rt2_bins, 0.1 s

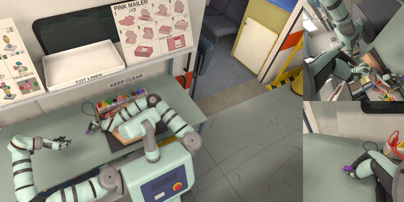R 565 253 11, 1 68 -73, 100 -1 0, 0, tips 14 31 104, 13 50 105, 5 37 59. L 432 359 198, 50 -70 -51, 82 58 0, 16, tips 13 -19 104, 13 -60 106, 5 -36 62. Base. Camera -221 177 1096, 58 -27 -76, -44 -90 -2

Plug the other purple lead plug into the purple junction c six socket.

0 128 128 128 128 128 128 255 128 128 128 128 128 128 128 128 127 128 128 128 128 128 128 204 128 128 128 128 128 128 128 128 128 128 128 128
